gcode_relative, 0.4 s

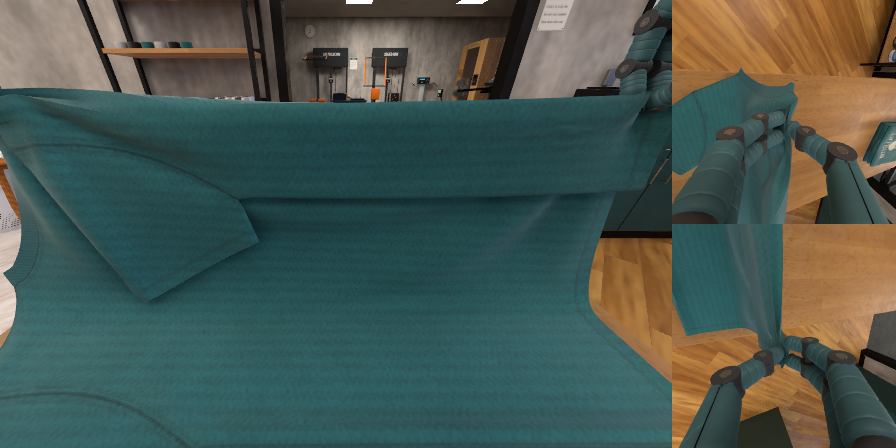R 443 -287 241, 36 1 -93, 93 -1 36, 0, tips 0 -8 145, 12 8 146, -12 8 147. L 447 331 243, 35 1 -93, 93 -1 35, 0, tips 0 10 146, 12 -7 147, -12 -7 146. Base. Head 0 30. Camera 198 0 244, 87 0 -50, 0 -100 0

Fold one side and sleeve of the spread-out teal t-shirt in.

T1 G91 G1 X28.7 Y-0.5 Z-18.8 A0.0 B0.6 C0.0 S0.0
T2 G91 G1 X28.9 Y0.8 Z-19.7 A-0.1 B0.6 C0.0 S0.0
